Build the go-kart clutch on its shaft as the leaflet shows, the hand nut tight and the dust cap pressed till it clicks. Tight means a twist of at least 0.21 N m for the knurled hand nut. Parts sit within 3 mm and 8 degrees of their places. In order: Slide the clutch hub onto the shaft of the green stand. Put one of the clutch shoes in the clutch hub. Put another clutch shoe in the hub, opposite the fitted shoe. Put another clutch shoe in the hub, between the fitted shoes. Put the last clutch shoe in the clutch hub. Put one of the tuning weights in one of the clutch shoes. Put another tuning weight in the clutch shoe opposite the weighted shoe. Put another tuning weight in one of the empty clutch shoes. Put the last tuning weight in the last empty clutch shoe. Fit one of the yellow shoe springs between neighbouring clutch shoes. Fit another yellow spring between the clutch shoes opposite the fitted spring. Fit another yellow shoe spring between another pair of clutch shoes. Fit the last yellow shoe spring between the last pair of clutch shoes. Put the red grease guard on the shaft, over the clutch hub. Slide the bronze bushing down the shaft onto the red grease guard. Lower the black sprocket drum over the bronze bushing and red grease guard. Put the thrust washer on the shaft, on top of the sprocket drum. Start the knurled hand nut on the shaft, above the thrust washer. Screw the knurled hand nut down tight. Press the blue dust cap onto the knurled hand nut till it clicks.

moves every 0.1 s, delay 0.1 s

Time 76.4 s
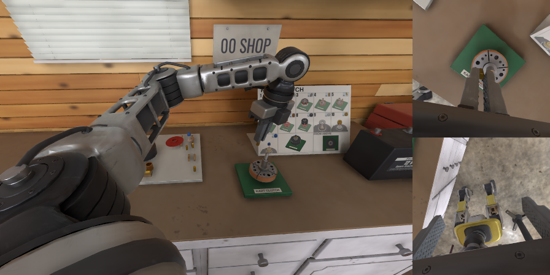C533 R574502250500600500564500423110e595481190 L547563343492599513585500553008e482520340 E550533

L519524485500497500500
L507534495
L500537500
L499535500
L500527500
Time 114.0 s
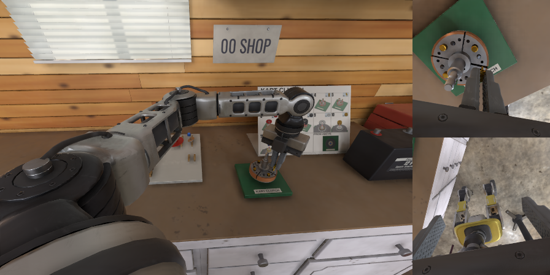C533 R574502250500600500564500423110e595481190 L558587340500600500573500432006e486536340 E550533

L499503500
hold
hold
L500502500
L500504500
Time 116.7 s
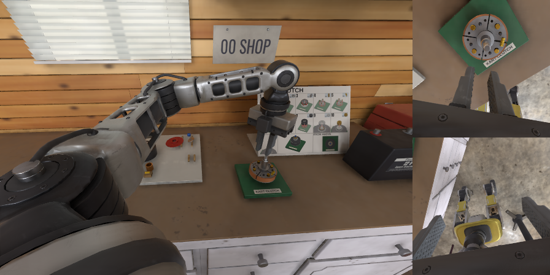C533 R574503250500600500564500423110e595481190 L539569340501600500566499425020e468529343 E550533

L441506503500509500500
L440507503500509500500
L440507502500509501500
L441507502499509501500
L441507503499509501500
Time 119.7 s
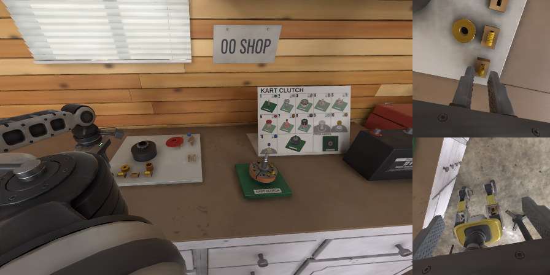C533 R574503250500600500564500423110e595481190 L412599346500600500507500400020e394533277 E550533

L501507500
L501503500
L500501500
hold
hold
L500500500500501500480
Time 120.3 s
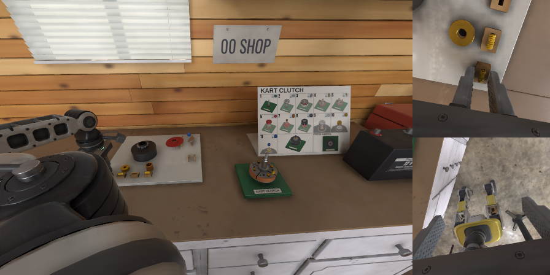C533 R574503250500600500564500423110e595481190 L412601347500600500507500400020e394533278 E550533

hold
hold
hold
L500499500
L500495500
L500491500e500501499
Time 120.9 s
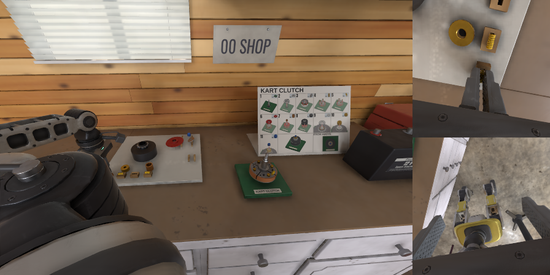C533 R574503250500600500564500423110e595481190 L412601347500600500506500400006e394533278 E550533

L500487500e500501499
L500484500
L500485499
L500488500
L500493500
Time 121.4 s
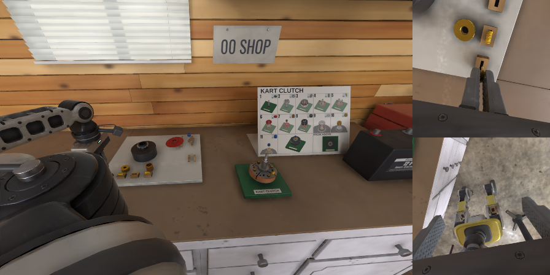C533 R574503250500600500564500423110e595482190 L412593346500600500506500400006e394532277 E550533

hold
hold
L500492500
L502481500500499500500
L511469501500498500500
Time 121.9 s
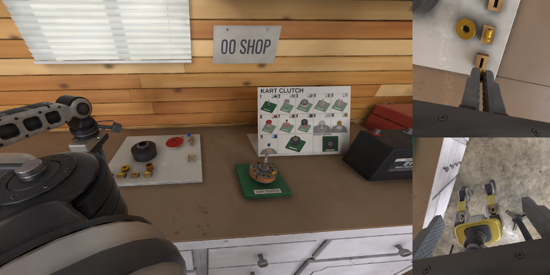C533 R574503250500600500564500423110e595482190 L412589346500600500506500400006e394531276 E550533

L522462501500497500500e502493510
L538467501499495500500e503494517
L551477502499492500500e505496526
L558486502500491500500
L561492502500491500500
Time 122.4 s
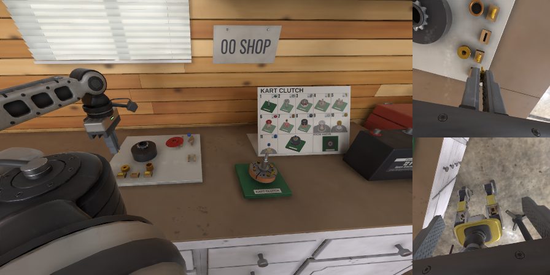C533 R573503250500600500564500424110e595482190 L434574347500600500518500402006e396528287 E550533

L561494502500491500500
L561494503500491499500
L561494502500491499500e523505546
L562495502500490499500
L561494502500490499500
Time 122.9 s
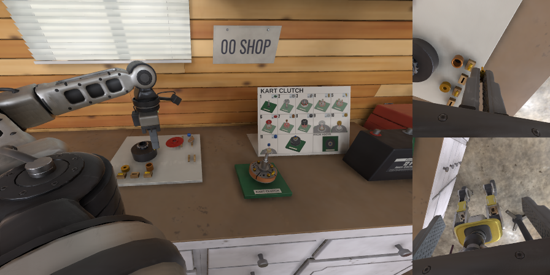C533 R574503250500600500564500423110e595481190 L468570348500600500534500406006e408528311 E550533

L561494502500491500500
L561495502500491500500
L561495502500490500500
L561494502500490499500
L561494502500491499500
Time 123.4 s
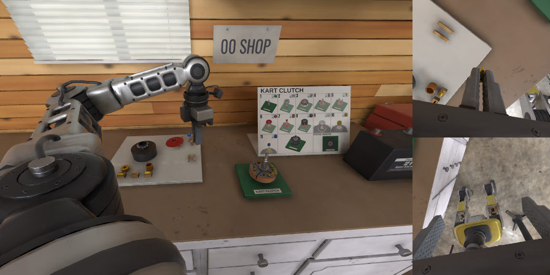C533 R574503250500600500564500423110e595481190 L502567350500600499551500414006e434531334 E550533

L560495502501491499500e557501523
L559496502501491500500e556498517
L557498502500492500500e555497512
L554501502500492499500
L549507502501493499500
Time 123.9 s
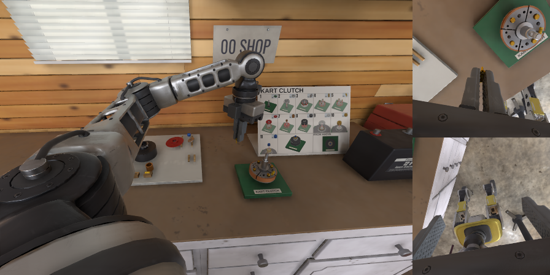C533 R574503250500600500564500423110e595481190 L533566351500600499564499423006e465531342 E550533

L541514502501494499500
L525525502
L509534501500499500500
L501538501
L500536501
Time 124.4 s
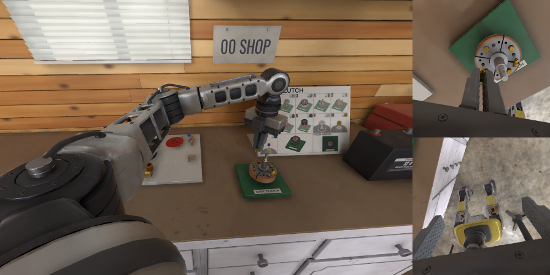C533 R574503250500600500564500423110e595481190 L546580351499600499569500427006e475537342 E550533

L499528500
L499518500
L500509500
hold
hold
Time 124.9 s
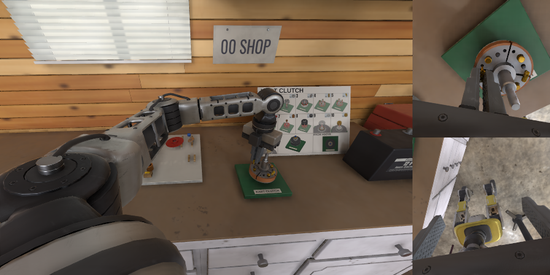C533 R574503250500600500564500423110e595481190 L545589351500600499569500427006e474540342 E550533

hold
L500502500500499499500
L499504500
L499506500
L500507500
L500507500
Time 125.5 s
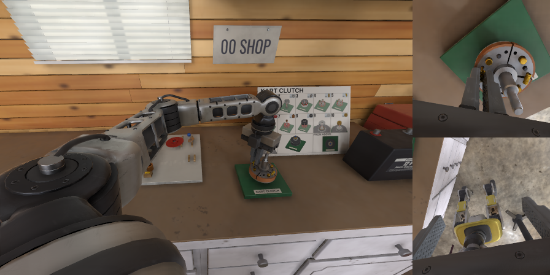C533 R574503250500600500564500423110e595481190 L545591351501600499569499428006e474541342 E550533

L500506500
L500504500
hold
hold
L500501500500500500510
L500501500500500500504
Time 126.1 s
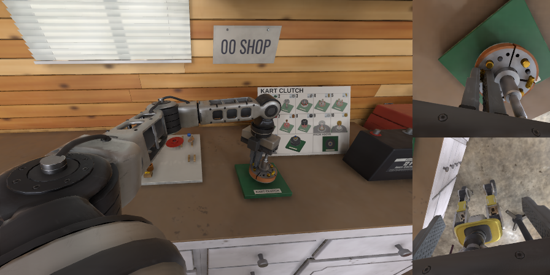C533 R574503250500600500564500423110e595482190 L545593351501600500569499428006e474542342 E550533

hold
hold
L501496500
L501489500
L500477500e500489501
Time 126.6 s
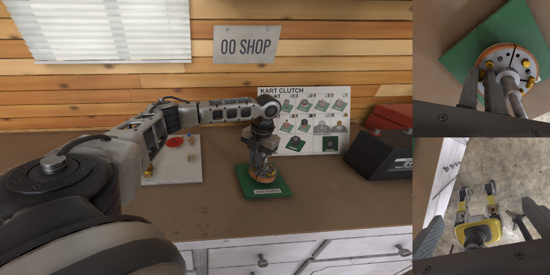C533 R574503250500600500564500423110e595482190 L545592351501600499569499428010e474541342 E550533

L500464500e503481502
L493457500500501500500e496482502
L480458500500504500500e485485502
L465470500500507500503
L450487499500510501500
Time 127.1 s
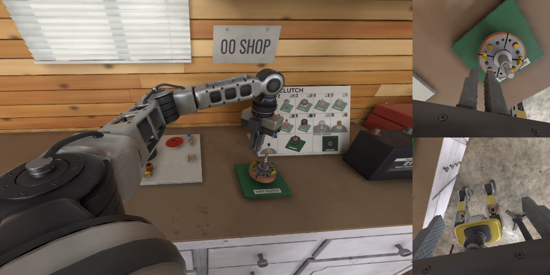C533 R574503250500600500564500423110e595481190 L539572351501600500566499425012e467533343 E550533

L442500498500512501500
L439507498500512500500
L439510499499512500500
L439511499499513501500
L439511498500513501500
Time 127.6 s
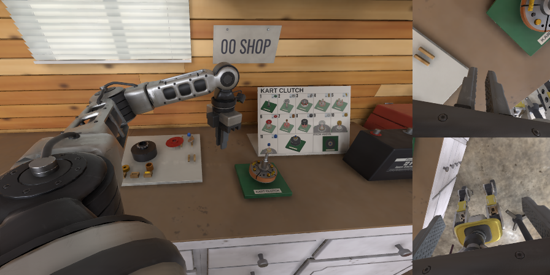C533 R574503250500600500564500423110e595481190 L508573350501600500548500412013e435532335 E550533

L440510498500512500500
L440510498500512500500
L440510498500512501500
L441511499500512501500e462492457
L443512499500512500500e470493458
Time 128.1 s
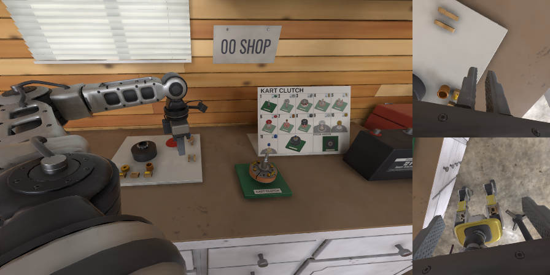C533 R574503250500600500564500423110e595481190 L474579349500600500526500403013e409526313 E550533

L447514499500511500500e475493460
L451517498500510501500
L462518499500508501500
L477518500500505501500
L490513500
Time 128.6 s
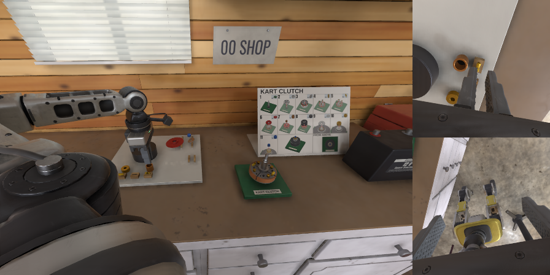C533 R574504250500600500564500423110e595482190 L449589349500600500508500400013e400524297 E550533

L496505500
L499501500500500500500
L500500500
hold
L500503500
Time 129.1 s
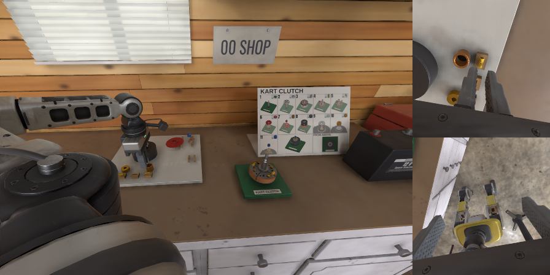C533 R574504250500600500564500423110e595482190 L448591349500600500507500400013e400524296 E550533

L500510500
L500516501500501500500
L500519501
L500519500
L501516500
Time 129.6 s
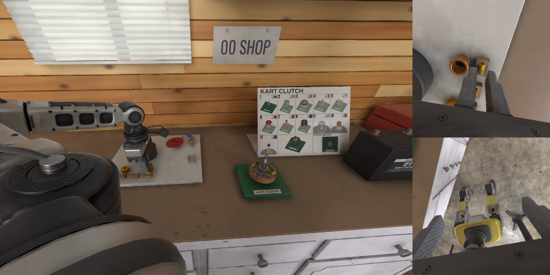C533 R574504250500600500564500423110e595482190 L448599349500600500506500400013e400524298 E550533

L501511500
L500505500
hold
hold
L500500500500500500487
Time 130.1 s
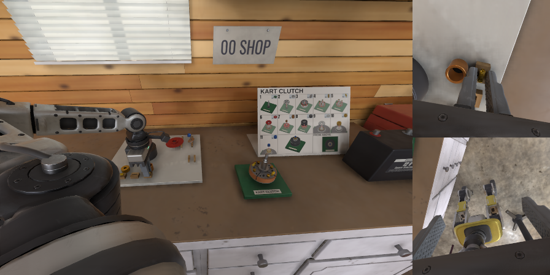C533 R574504250500600500564500423110e595482190 L448602349500600500506500400013e401524299 E550533

hold
hold
hold
L500498500
L500494500e499503498
L500489500e499503497
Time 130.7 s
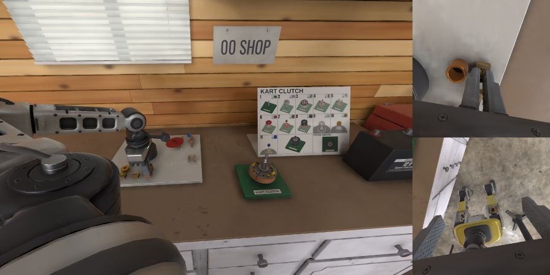C533 R574504250500600500564500423110e595482190 L448601349500600500506500400006e401524299 E550533

L500484500e498501495
L500483499
L500486500
L500491500
hold
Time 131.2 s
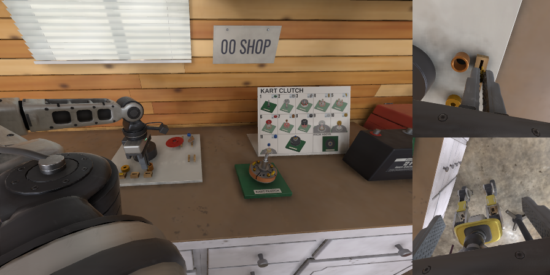C533 R574503250500600500564500423110e595481190 L448593349500600500506500400006e400523297 E550533

hold
hold
L500492501
L501482500
L508470499500502500500
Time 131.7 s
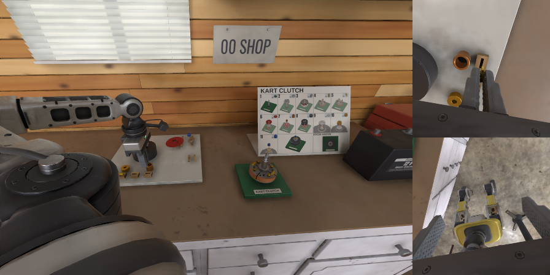C533 R574503250500600500564500423110e595481190 L448589349500600500506500400006e400523296 E550533

L518462498499505500500
L534466497499508500500
L547476495500511500500
L555484495500513500500
L558489494499514500500
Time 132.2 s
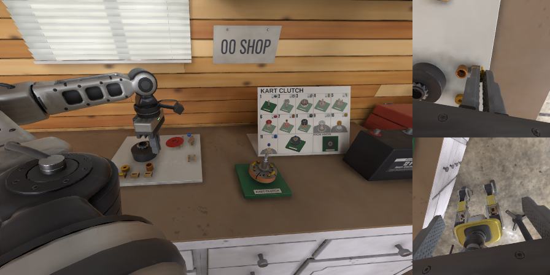C533 R574503250500600500564500423110e595481190 L468573347500600500490500401006e407524309 E550533

L558492494500514500500
L558493495500514500500
L558493494500514499500
L558493494500514499500
L558492495500514500500e555509532
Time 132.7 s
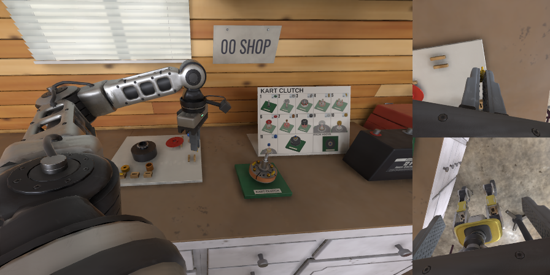C533 R574503250500600500564500423110e595481190 L500569344500600500464500407006e431532332 E550533

L558492494500514500500e557506526
L557494494500514500500e557502520
L555495494500513500500
L553497495500512499500e551494509
L550501495500512499500e546493504
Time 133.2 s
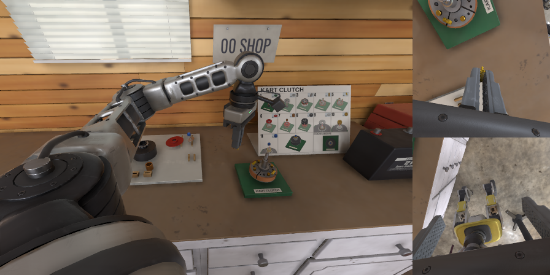C533 R573502250500600500564500423110e595481190 L530565341499600499441499419006e462532342 E550533

L544507496501511499500
L536516496501509499500
L521527498500505499500
L506534500
L499536501
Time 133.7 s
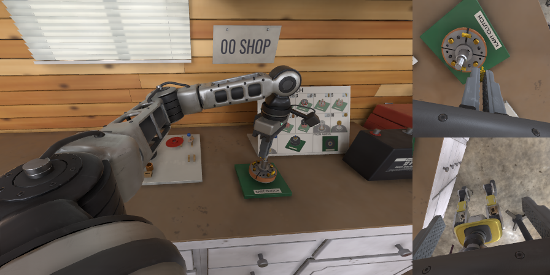C533 R574503250500600500564500423110e595481190 L546576339500600500431499428006e475535342 E550533

L499533500
L500525500
L500517500
L500509500
hold
